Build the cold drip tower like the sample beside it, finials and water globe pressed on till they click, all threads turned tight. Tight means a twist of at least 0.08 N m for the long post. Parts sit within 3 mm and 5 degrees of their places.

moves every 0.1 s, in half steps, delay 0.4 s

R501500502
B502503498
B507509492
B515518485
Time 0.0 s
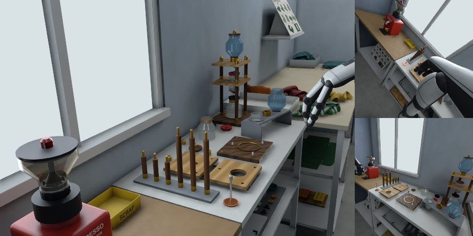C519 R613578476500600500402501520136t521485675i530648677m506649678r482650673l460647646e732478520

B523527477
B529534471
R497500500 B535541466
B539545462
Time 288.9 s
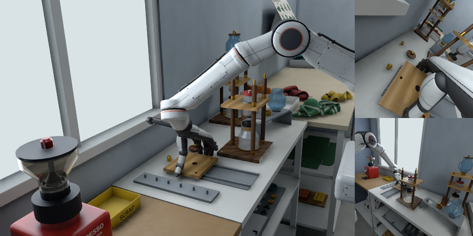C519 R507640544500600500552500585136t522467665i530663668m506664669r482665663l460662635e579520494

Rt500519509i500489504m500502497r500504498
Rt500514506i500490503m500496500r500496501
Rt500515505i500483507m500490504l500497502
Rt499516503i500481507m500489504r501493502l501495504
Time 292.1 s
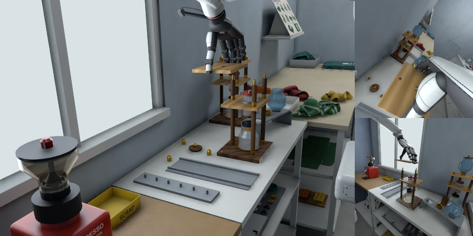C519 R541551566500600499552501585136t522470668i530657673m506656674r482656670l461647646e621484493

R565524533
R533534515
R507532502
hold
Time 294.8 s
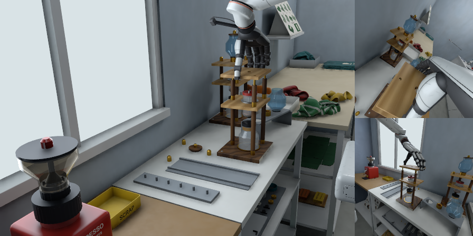C519 R566560581499600503551498586136t522469667i530656673m506655674r482654671l461647646e638479490

R503500500
R502506499
R502510499
R502512499
R503514497
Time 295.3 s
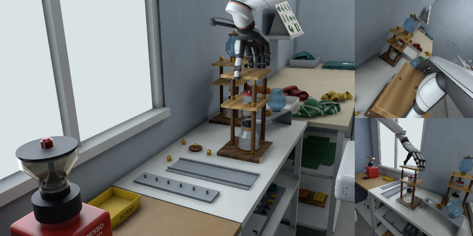C519 R566561581500600502552498586136t522469667i530656673m506655674r482654671l461647646e637479490

R503514497
R502512499
R503512500
hold
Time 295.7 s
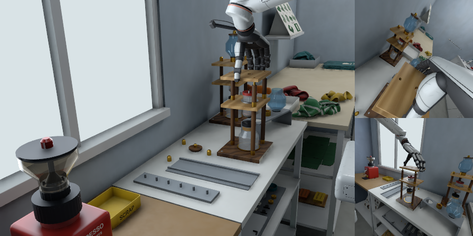C519 R566563581500600502552498586136t522469667i530656673m506655674r482654671l461647646e637479490

R502500499
hold
hold
R503502500t496511504i500487504m500496501r500492502
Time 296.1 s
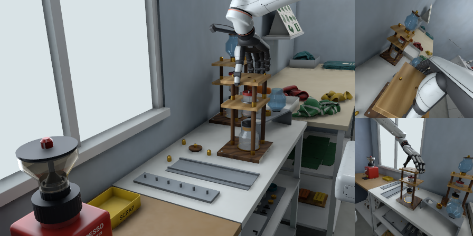C519 R566567581500600502552498586136t522469667i530656673m506655674r482654671l461647646e636479491

Rt497503501i500496501m500499500r500497501
Rt500499500i500501500m500501500r500501500
R502496499t497499499i500501499m500501499r500501499l500502499
R502482499t501498498i500501499m500502498r500502499l500503498
R502464499t500498498i500502499m500502498r500502498l500503498
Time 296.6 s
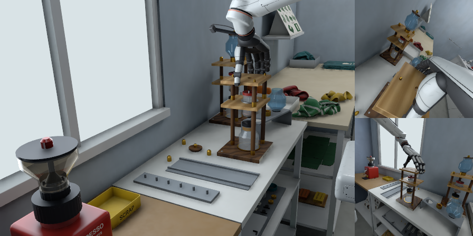C519 R566567581500600502552498586136t522469667i530656673m506655674r482654670l461647646e636479491

R502450499t501496496i500507495m500507495r500507495l500506496
R503446500t499491494i500513489m500513490r500512490l499517487
R503456500t499493496i500512490m500513491r501509492
R502468499t499496497r500510492
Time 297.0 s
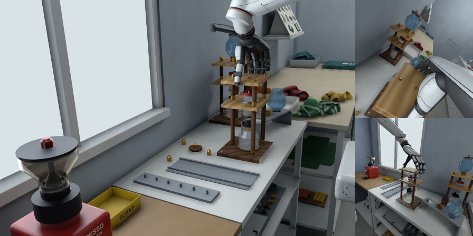C519 R566565581500600502552498586136t521466666i530657672m506657673r482656670l460649645e636479491

R502482499t500501501m500503498l499506495
Rl499506495
Rl499506494
Rl499504496
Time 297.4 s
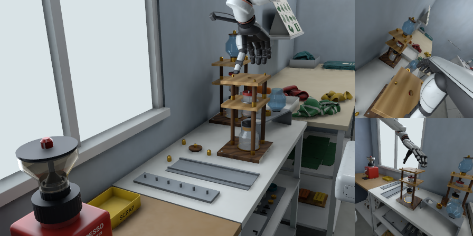C519 R567555581500600503552498586136t522458660i530669663m506669664r482667661l461660637e638478489

Rt500501500
Rt500503502i501497503m500499501r500498501
Rt500509506i502490509m501493505r500467508l500491507
Rt500517511i503486512m502485511r501413493l504444520
Rt499520511i503482512m503481514r502397458l509401495
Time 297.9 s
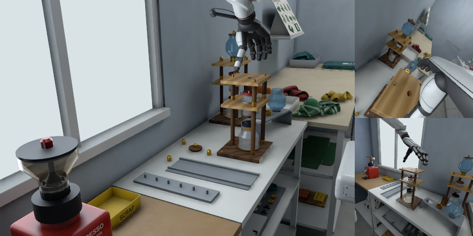C519 R566553581500600502552498586136t522459662i530672661m506672662r482673656l460666631e638478489

Rt503515507i501483508m502484510r503426436l510405448
Rt500509503i500490504m501491505r502471453l504451438
Rr501494476l501491461
Rr501499491l501500491
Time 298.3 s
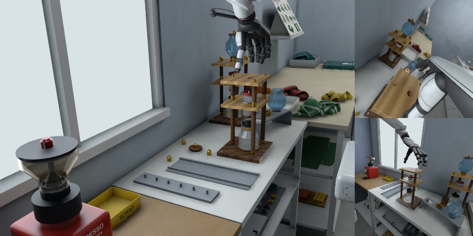C519 R566553581500600502552498586136t521472670i533662671m507662670r482607659l462629651e638478489

Rr501500494l501500497
Rl501500497
Rr500500498
Rl501500497
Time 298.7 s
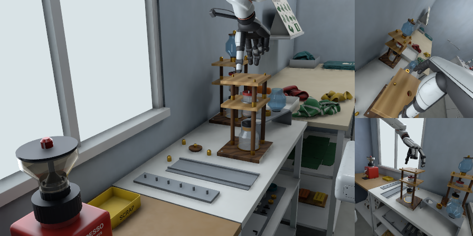C519 R566553581500600502552498586136t522485675i533649677m509650678r485557598l469556589e638478489

hold
Rl500500499
hold
hold
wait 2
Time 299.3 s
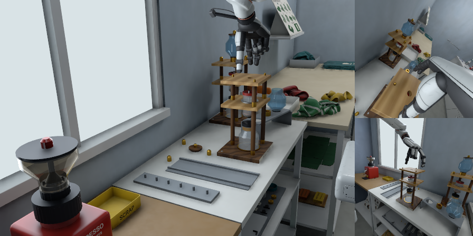C519 R566553581500600502552498586136t521485675i533649677m509650678r486557594l469555585e638478489

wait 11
R477488503t500511501i500491501m500494500
R448476506t500516501i500486501m500489500
R421472504t500516501i501486500m500487500
R409476502t500513500i501488500m500487500
R398490492498498501500t500514500i500487500m500487500
R402508481500496503500t500514500i500486500m500488500
R414528467501494502500t500514500i500487500m500488500
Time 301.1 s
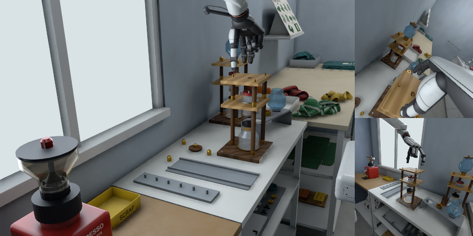C519 R559550582500600502552498586120t521498676i533637678m509641678r486557594l469555585e634480492

R425544455501494502500t500511500i500487500m500488500
R439558449500494503500t500509500i500488500m500488500
R446570446500494503500t500508500i500488500m500488500
R453574451500494503500t500508500i500488500m500488500
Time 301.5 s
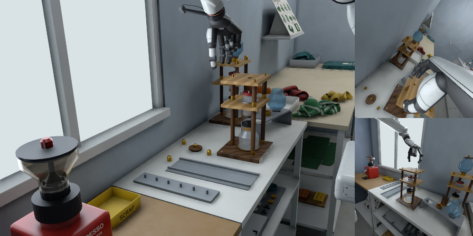C519 R537549579500600502550498586086t521515676i534620678m509625678r486557594l469555585e618486498

R454578455498492501500t500508500i500489500m500488500
R451582462498492501500t500509500i500495500m500489500
R452582469498490501500t500507500i500497500m500496500
R452584479498488501500t500502500m500496500
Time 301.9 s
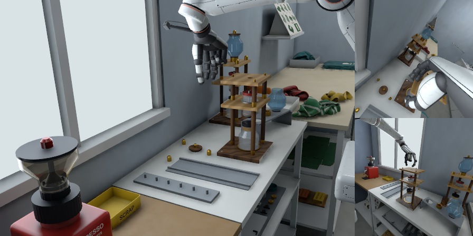C519 R525561569500600502547498588062t521525676i534606678m509611678r486557594l469555585e609490496

R452586488498488501500t500498500i499500500m501500500
R452586498500488503500t500504499i499497499m500496499r500500499l501500499
R450588502500488503500t500501500i500499500m500499500r500500501l501500500
R449586507500488503500t500505500i500498500m500498500r500500499l501500499
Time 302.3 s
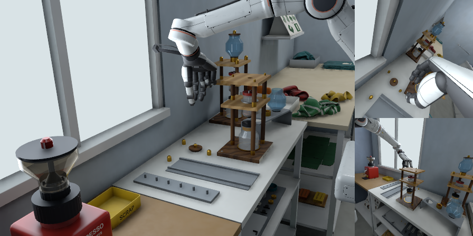C519 R512582560501600502540498591040t521536676i534596678m509598678r486557594l469555585e601496495

R449588510500486503500t501513497i500494499m500494498r500501496l500501497
R450588512500486503500t500502500i500499500m500499500r500501500l500500501
R453584512500486503500t500496501i501503501m500502501r500500502l500500501
R458578511500484503500
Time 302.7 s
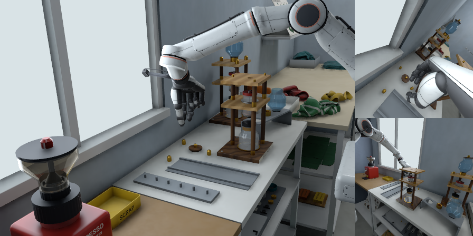C519 R502599559501600501533499594036t521537676i533594677m509596677r486557593l470556584e591505497

R463570509500484503500
R479550506500484503500
R494530505500486503500
R503512503500492503500
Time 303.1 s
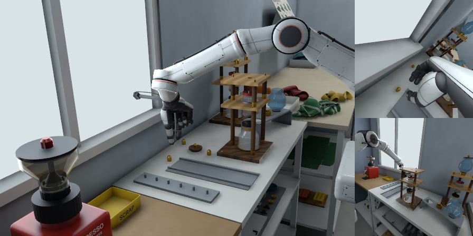C519 R491619560501600501524499597031t522541676i533593678m509594677r486557593l470556584e581518499

R504502502
hold
hold
hold
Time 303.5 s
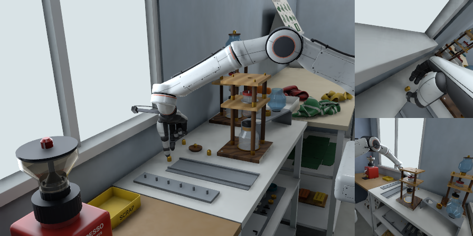C519 R485631561501600500511500599037t522538677i534596678m509596678r486557594l470556584e577525501

hold
R503496503
hold
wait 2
R504508499t500506500i500494500m500495500
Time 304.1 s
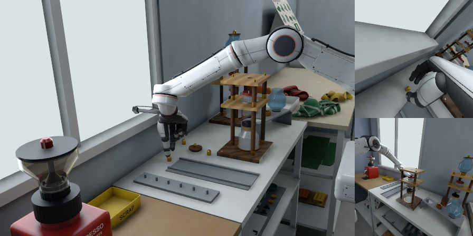C519 R486631561500600500511500599037t522538677i534596678m509596678r486557594l470556584e578525501

R504520499
R502526499i500493500m500495500
R502522499t500504500i500493500m500495500
R503516500t500504500i500494500m500495500
